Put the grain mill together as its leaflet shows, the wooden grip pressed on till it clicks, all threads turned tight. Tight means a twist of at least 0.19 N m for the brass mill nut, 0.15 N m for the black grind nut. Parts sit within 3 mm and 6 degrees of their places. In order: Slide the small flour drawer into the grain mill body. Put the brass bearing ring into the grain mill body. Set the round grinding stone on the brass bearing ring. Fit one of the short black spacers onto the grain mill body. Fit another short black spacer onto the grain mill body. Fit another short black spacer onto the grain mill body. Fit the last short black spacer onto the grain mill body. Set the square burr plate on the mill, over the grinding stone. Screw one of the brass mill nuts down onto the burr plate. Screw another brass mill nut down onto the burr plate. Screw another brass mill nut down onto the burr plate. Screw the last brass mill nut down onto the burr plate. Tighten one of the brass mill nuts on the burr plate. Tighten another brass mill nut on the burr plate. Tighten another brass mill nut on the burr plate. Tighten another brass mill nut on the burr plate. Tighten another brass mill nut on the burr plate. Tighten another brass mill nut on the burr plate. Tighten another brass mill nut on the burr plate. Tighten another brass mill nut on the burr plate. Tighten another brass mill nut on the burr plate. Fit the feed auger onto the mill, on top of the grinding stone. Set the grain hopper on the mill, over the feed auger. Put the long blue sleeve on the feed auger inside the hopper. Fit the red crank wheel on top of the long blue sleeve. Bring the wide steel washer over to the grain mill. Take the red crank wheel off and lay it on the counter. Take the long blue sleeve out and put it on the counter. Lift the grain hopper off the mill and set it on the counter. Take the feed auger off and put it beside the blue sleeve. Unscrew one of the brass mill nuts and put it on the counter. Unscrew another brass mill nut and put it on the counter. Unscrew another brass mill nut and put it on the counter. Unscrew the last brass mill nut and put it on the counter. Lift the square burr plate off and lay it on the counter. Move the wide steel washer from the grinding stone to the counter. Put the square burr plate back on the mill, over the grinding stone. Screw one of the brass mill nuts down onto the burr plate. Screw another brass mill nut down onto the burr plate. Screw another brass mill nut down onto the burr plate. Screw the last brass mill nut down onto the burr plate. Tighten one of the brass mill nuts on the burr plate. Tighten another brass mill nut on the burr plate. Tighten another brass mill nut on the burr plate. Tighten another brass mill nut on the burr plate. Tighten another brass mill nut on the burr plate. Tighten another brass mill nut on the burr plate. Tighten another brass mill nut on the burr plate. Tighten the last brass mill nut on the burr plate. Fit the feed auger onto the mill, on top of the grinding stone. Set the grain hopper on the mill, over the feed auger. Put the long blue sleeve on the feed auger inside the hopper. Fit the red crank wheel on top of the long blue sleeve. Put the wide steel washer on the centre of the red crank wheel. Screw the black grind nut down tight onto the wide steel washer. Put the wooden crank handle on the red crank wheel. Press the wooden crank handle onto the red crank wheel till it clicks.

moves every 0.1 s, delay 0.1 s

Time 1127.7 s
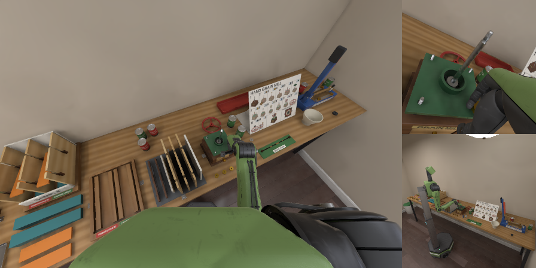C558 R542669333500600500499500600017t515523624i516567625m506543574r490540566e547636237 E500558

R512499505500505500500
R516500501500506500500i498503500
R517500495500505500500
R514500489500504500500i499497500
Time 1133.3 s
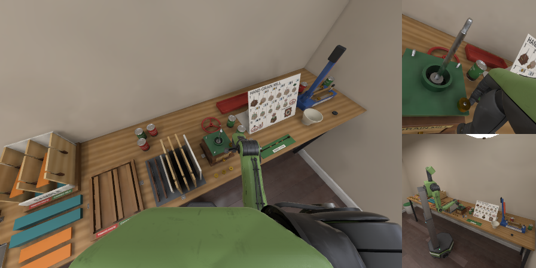C558 R548669333500600500508500600021t515523624i514575626m506544574r490540566e551635237 E500558

R494500488500498500500i501493499
R488500491500496500500i502491499
R484500495500495500500
R480499503500494500500i502493500
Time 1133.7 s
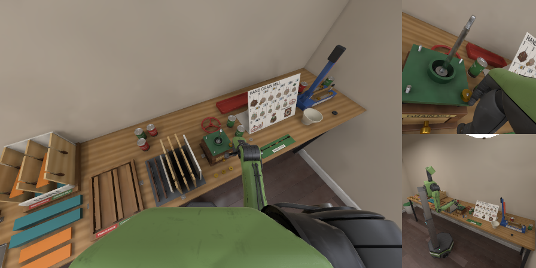C558 R547669328500600500506500600021t515523624i514575625m506543574r490540566e551635232 E500558

R479499509500494500500i501498500
R487500514i500502501
R497501514
R505500512500501500500i500503500
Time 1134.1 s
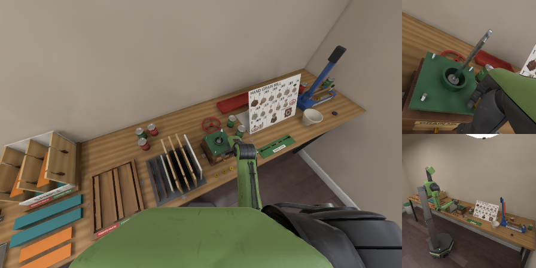C558 R542669331500600500500500600017t515523624i516568625m506543574r490540566e548636235 E500558

R509499509500503500500i499503500
R513499506500505500500i498505500
R516500502500505500500
R517501495500505500500
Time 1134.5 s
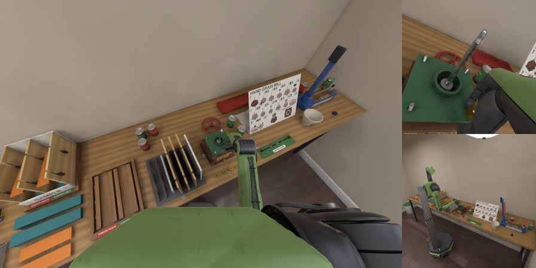C558 R544669335500600500503500600020t515523624i516573626m506544574r490540566e549636239 E500558

R514500489500504500500i499497500
R506499485i500495500
R499499485500500500500
R493500489500498500500i500494500
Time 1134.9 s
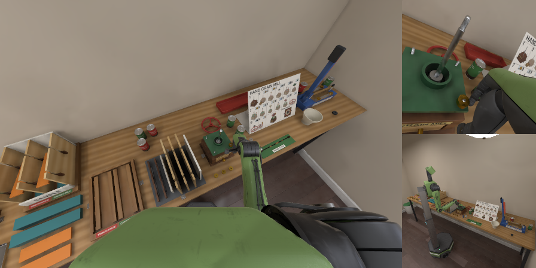C558 R548669332500600500508500600021t515523624i514575626m506543574r490540566e552635236 E500558

R488501492500496500500i501493499
R484500496500495500500i501492499
R480500502500494500500i501496499
R483500509500495500500
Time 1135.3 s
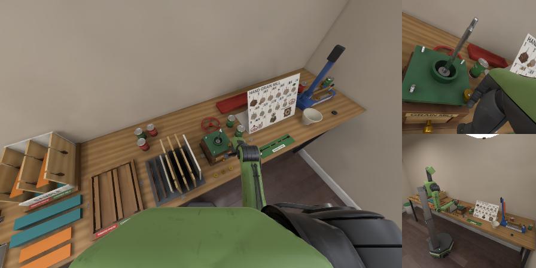C558 R545669328500600500504500600017t515523624i515567625m506543574r490540566e549635233 E500558

R489501513500496500500i500502500
R499500514500499500500i500504501
R505500512500501500500
R509500510500503500500i499505501
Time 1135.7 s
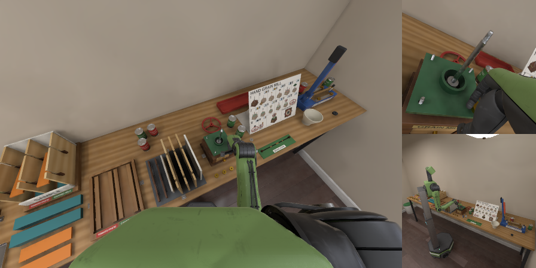C558 R542669332500600500500500600017t515523624i516566624m506543574r490540566e547636236 E500558

R513500507500505500500i498505501
R516500501500505500500
R517500495500505500500
R513500489500504500500i499497499
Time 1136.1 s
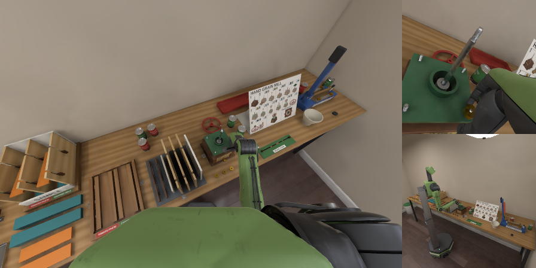C558 R546669335500600500505500600021t515523624i515575626m506544574r490540566e551635238 E500558

R507500486
R499500486500500500500i500495499
R493500488500498500500
R488500491500496500500i501493499
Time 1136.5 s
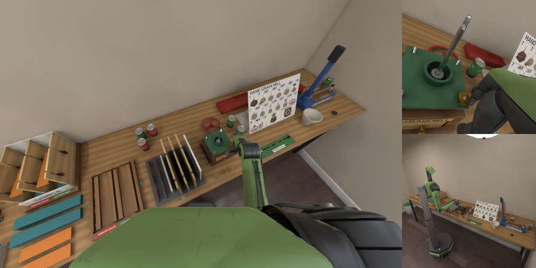C558 R548669330500600500508500600021t515523624i514576626m506544574r490540566e552635233 E500558

R484500496500495500500i501492499
R480500503500494500500
R482500509500495500500
R490500513500497500500i500502500
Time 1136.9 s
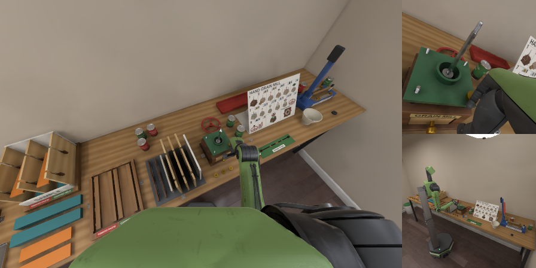C558 R544669329500600501502499600017t515523624i515566624m506543574r490540566e548636233 E500558

R499500514i500503501
R505500512500501500500i500504501
R509500511500503500500i499508502
R513500508500504500500i498511502
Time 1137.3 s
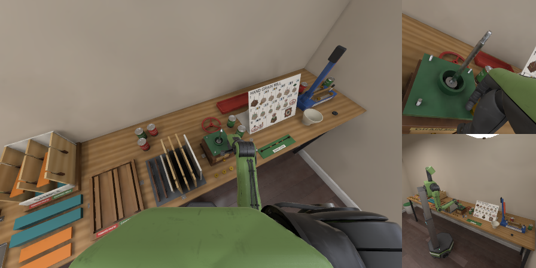C558 R542669333500600500500500600015t515523624i517562624m506543574r490540566e547636238 E500558

R518500503500505500500i497512502
R522500498500505499500i497515502
R524501493500505499500i495517502
R523501490i493517501
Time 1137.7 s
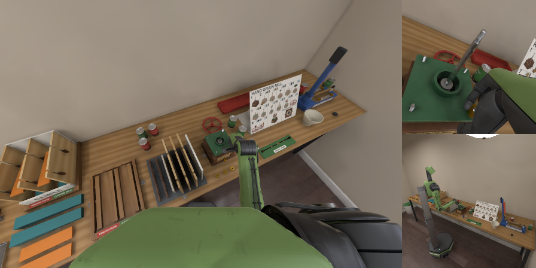C558 R546669334499600500506500600015t515523624i520563625m506544574r490540566e552636238 E500558

R520502488i491515501
R515502489500500499500i488511500
R510502491500498499500i487505499
R505503496500497499500i487499498
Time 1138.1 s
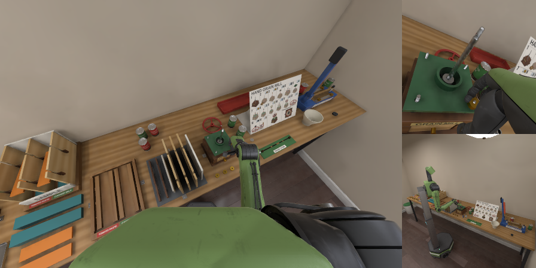C558 R546669330499600501506499600023t515523624i522580627m506544574r490540566e551635233 E500558

R502502501499497499500i488495498
R501501506499498499500i491491499
R502501510499499500500i494490499
R504501512500501500500i496490499
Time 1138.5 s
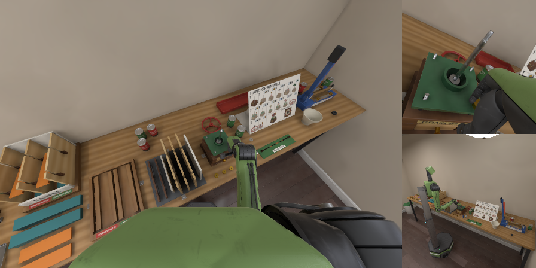C558 R541669330500600500499500600024t515523624i513580626m506543574r490540566e546636234 E500558

R506501513500502500500i496492498
R510500511500504500500
R514500509500505500500
R515500510i494505501
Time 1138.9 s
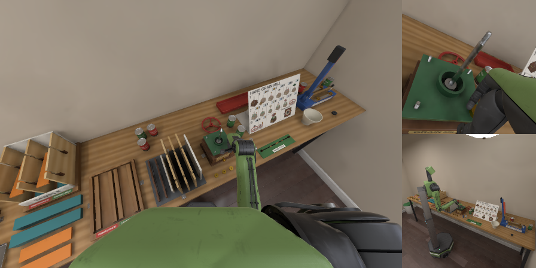C558 R542669334500600500501500600016t515523624i515564624m506543574r490540566e548636239 E500558

R515499512i494508501
R513499509i493510501
R506500503500501500500i498504500
Ri500501500
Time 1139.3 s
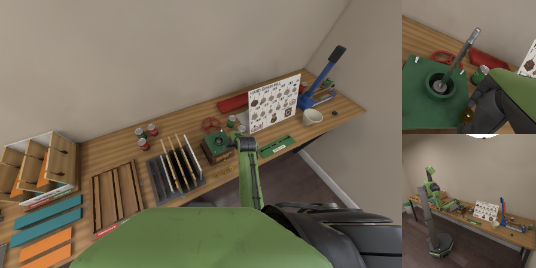C558 R545669338500600500504500600019t515523624i514571625m506544574r490540566e548635242 E500558

Ri501499500
hold
hold
R502501500i500499500
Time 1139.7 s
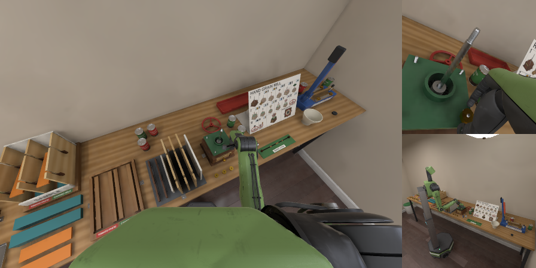C558 R546669338500600500504500600019t515523624i515572626m506544574r490540566e550635242 E500558

R502501500
hold
hold
Rt500498500i500501500
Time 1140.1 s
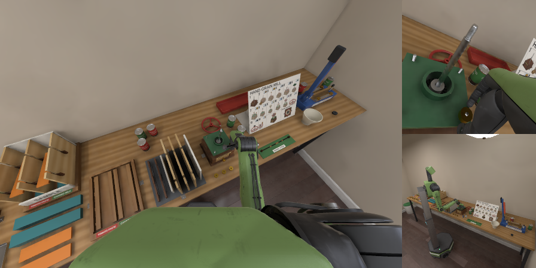C558 R546669338500600500504500600019t515523624i515571626m506544574r490540566e550635242 E500558

R501499500
R501498500
R501495500
R501486500500501500500
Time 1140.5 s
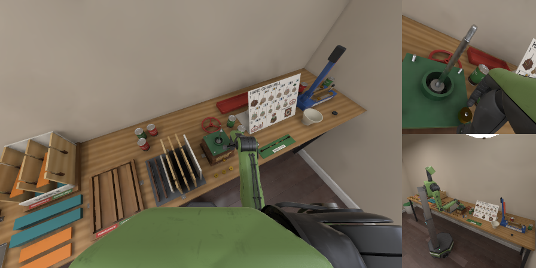C558 R546669338500600500504500600021t515521624i515572626m506544574r490540566e550635242 E500558

R504480500500502500500
R517497501500507500500
R531520500499512501500
R538534498499513501500
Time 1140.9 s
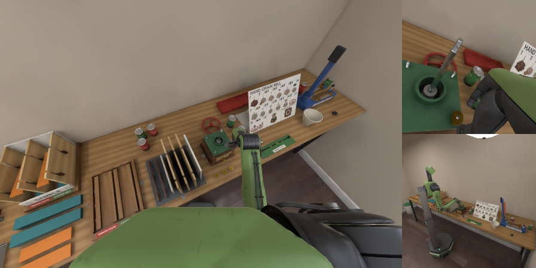C558 R551666338500600500511500599022t515521624i515572626m506544574r490540566e556635243 E500558

R538535496500512500500
R535531495501511500500
R531525495501509500500
R519514496500506500500
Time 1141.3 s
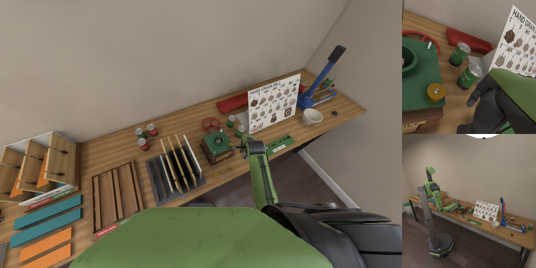C558 R564678337499600500527501596022t515521624i515572626m506544574r490540566e563634240 E500558

R508505498500502500500
hold
hold
hold
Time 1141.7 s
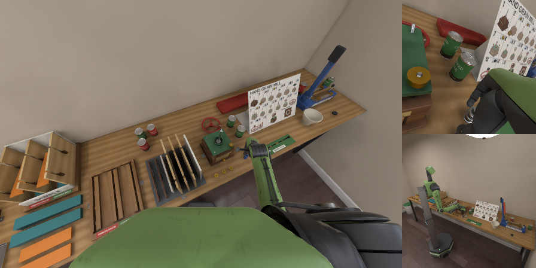C558 R569682336499600500531500595022t515521624i515572626m506544574r490540566e567633239 E500558

hold
R499499501
R498498501
hold
hold
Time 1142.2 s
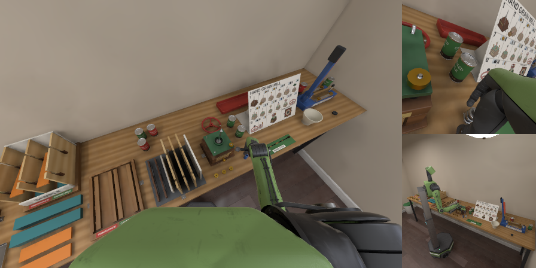C558 R569682337499600500531500595022t515521624i515572626m506544574r490540566e566633239 E500558

hold
B500500503
B500500510
B500500516
B500500513
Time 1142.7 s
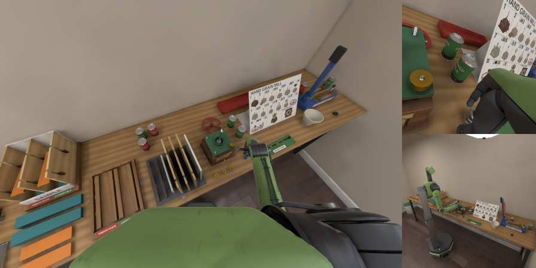C558 R569682337499600500531500595022t515521624i515572626m506544574r490540566e566633240 E500558

R500500500 B494500508
B481500509
B465500516
B452499523
